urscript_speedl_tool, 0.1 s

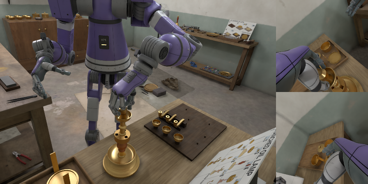R -291 321 614, 84 29 -46, -54 35 -76, 96, tips 15 -12 123, 21 106 124, 4 106 125, -13 107 122. L -26 350 507, 1 100 1, 79 -2 61, 34, tips 15 -22 125, 23 -71 126, 6 -71 125, -10 -40 64. Base. Camera 1365, 3 49 87, 100 -7 0

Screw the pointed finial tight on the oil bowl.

speedl(in_tool([0.000, 0.000, 0.000, 0.00, 0.00, 0.00]), a=5) # right
rq_move(0) # right
set_thumb([0.000, 0.000, 0.000]) # right
set_index([0.000, 0.000, 0.000]) # right
set_middle([0.000, 0.000, 0.000]) # right
set_ring([0.000, 0.000, 0.000]) # right
speedl(in_tool([0.000, 0.000, 0.000, 0.00, 0.02, -1.91]), a=5) # left
rq_move(166) # left
set_thumb([0.000, 0.000, 0.000]) # left
set_index([0.000, 0.000, 0.000]) # left
set_middle([0.000, 0.000, 0.000]) # left
set_ring([0.002, 0.002, 0.011]) # left
set_base([0.000, 0.000, 0.00])
